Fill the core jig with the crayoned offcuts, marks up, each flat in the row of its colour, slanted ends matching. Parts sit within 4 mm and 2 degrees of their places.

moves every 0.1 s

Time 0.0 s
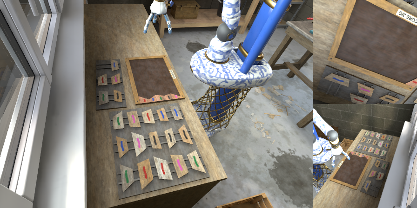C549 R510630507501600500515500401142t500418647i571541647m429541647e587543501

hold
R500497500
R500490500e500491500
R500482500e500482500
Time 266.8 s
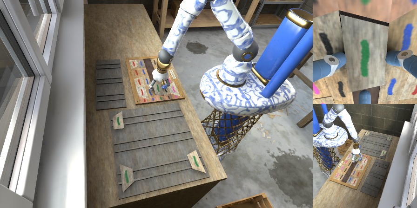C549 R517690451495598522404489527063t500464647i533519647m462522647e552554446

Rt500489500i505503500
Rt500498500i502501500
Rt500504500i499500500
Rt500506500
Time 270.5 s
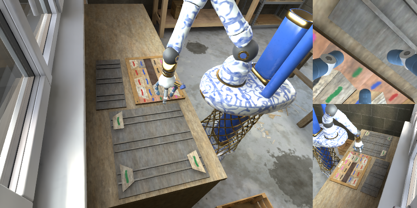C549 R527683420503600493413499451065t500461647i536520647m464521646e556554462

R519500452499463502500e489505479
R519500452500464502500e488506477
R519500451500464502500
R518500452500464502500
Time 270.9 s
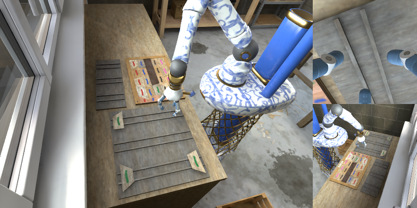C549 R534683400503600495449497414065t500461647i536520647m464521646e551556452

R518500453500464502500
R519500452499464502500
R519500452499464502500e488515473
R518500452500463502500e488518472
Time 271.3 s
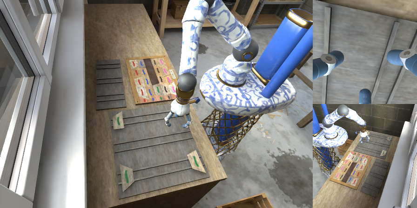C549 R541683379503600496500496400065t500461647i536520647m464521646e546561440

R518500453500464502500e490519470
R519499453500464502500e492519468
R519499453500464502500
R518500452500464501500
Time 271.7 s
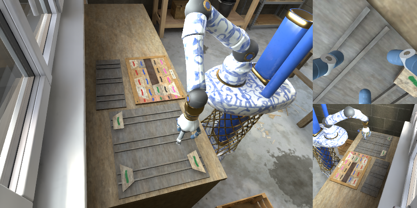C549 R547683360502600498550497413065t500461647i536520647m464521646e542569427

R519501452500464501500
R519502452500464501500
R518504454500465501500e502526463
R516507458500467501500e503527466
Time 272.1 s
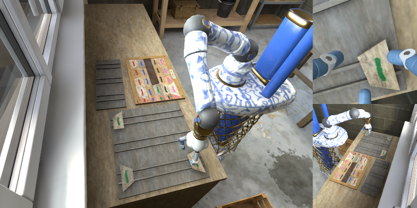C549 R554684340502600500586498449065t500461647i536520647m464521646e541579412

R513509465499472501500e505523471
R510507474499480501500e505516478
R507505483499488501500e504510486
R503503492500494500500
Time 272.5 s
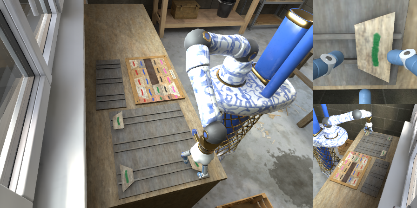C549 R557687330501600500596499473065t500461647i536520647m464521646e542587402

R501501498500498500500
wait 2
R500500500
hold
R501500500
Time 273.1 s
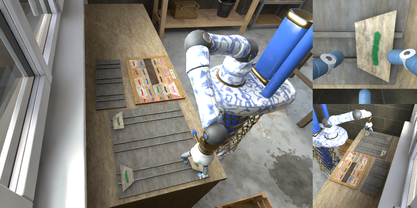C549 R557688330501600500597499474065t500461647i536520647m464521646e542588401

R503502502
R506504504500499501500
R507505505
R505505504501500501500
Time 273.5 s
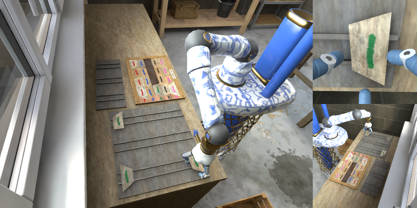C549 R559689331501600500597499475065t500461647i536520647m464521646e543587401

R502506503
R501507501
R501506500
R500504500
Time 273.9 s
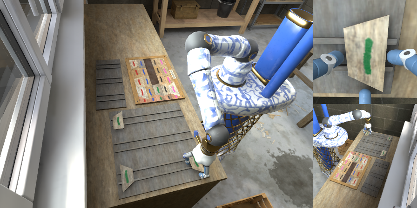C549 R560692331500600501597500475065t500461647i536520647m464521646e543588400

R500502500
hold
hold
Rt500504500i497499500
hold
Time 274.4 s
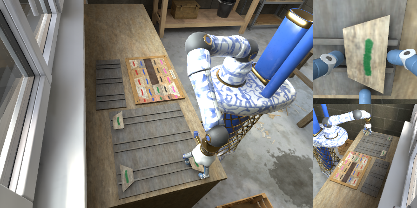C549 R560692331500600501597500475064t500462647i535520647m464521646e543589399

hold
Ri499499500
Ri499499500
Ri498498499
Ri497497499
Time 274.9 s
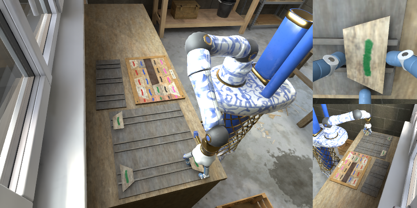C549 R560692331500600501597500475061t500464647i533519647m464521646e543589399

hold
Ri498497499
Rt500501499
Ri499497500
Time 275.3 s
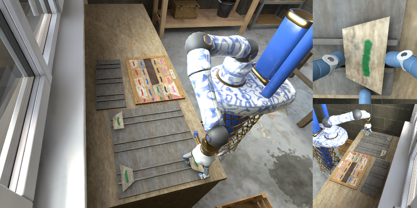C549 R560692331500600501597500475061t500463647i532518646m464521646e543589399

Rt500503499
Ri500499501
R500497500
R500493500
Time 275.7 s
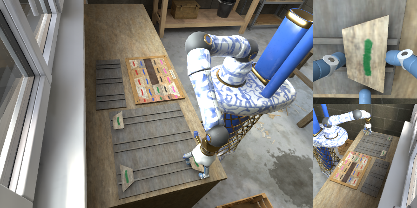C549 R560691331500600501597500475061t500465646i534519647m464521646e543588399

R500488501
R500486501
R500490500
R500496500
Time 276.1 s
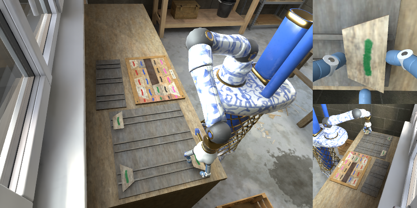C549 R560687331500600501597500475061t500465646i534519647m464521646e544585401

R500499500
hold
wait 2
R498496507500504500500
R495492515501509500500e496491513
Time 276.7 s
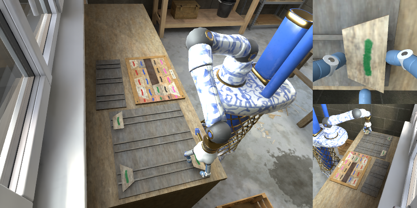C549 R560687332500600501596500473061t500465646i534519647m464521646e543585401

R490490526501517501500e494486521
R486491536501523501500e495480527
R483494547502530501500e496475533
R480498554502534501500e498475536
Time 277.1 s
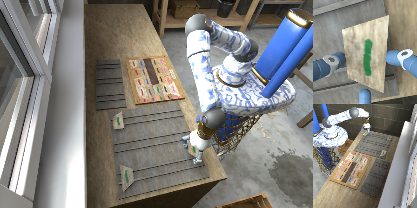C549 R555683347499600503583502444061t500465646i534519647m464521646e542577412

R479500557502536502500e500475537
R479500557502537502500
R479499557503537502500
R479500557503537502500
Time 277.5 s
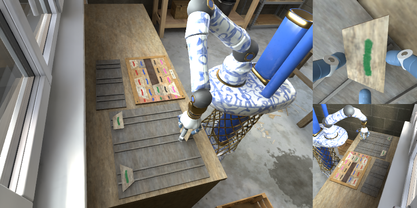C549 R548683371498600506543506410061t500465646i534519647m464521646e544566427

R479500556502536503500e509481532
R478500557502536503500
R479500557502536504500
R479500556502536504500
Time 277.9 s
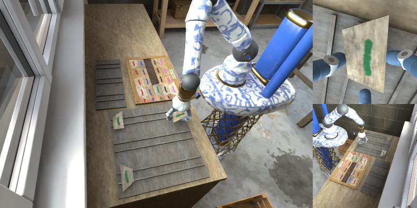C549 R540683395498600509492509401061t500465646i534519647m464521646e549558440

R479499556502536504500
R478499557501536505500e512488524
R479500557501536506500e511490523
R479500556502536506500
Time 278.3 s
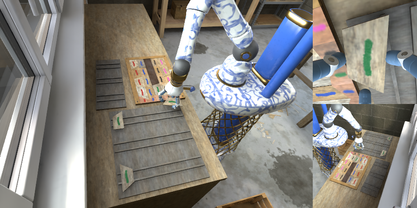C549 R532683419497599512443508418061t500465646i534519647m464521646e555552450

R479500556502536505500
R479499556501535506500
R479499558501535507500
R479499557501536507500e506500518
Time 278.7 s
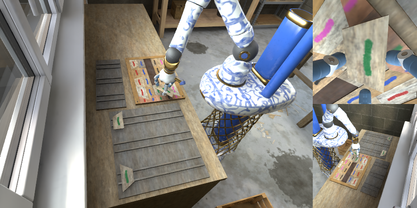C549 R525683443496599516410503458061t500465646i534519647m464521646e559550457

R479500556501536507500e503502519
R479501556501535507500e501504517
R482504550501531507500e498506513
R484507542501526507500e495508511
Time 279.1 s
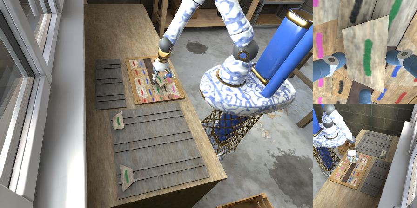C549 R517684466496598519400495506061t500465646i534519647m464521646e560552465

R488507530501519505500e495507507
R493506520500513503500
R496503510500506502500
hold
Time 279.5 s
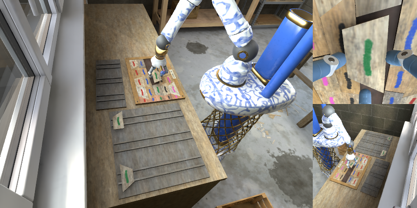C549 R514687475495598521404490527061t500465646i534519647m464521646e558555468

hold
hold
R496502496500501500500
R491505493
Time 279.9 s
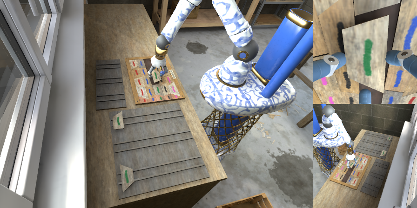C549 R514687475495598521404489527061t500465646i534519647m464521646e558555467

R492507494499500499500
R495507497
R499505499
R500504499
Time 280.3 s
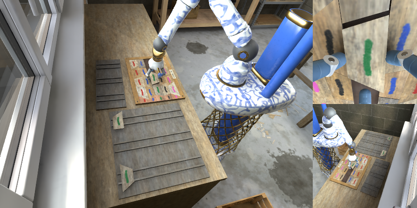C549 R511690473496598520404490527061t500465646i534519647m464521646e555558468

hold
hold
hold
R499500500
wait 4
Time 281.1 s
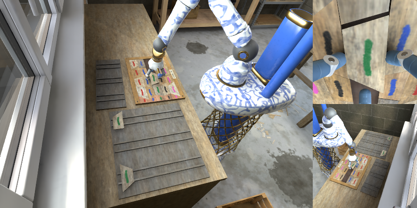C549 R511690473496598520404490527061t500465646i533519647m464521646e554558467

Rt500493500i503502500m502499500
Rt500490500i505503500
Rt500490499i506503500
Rt500499500i505503500
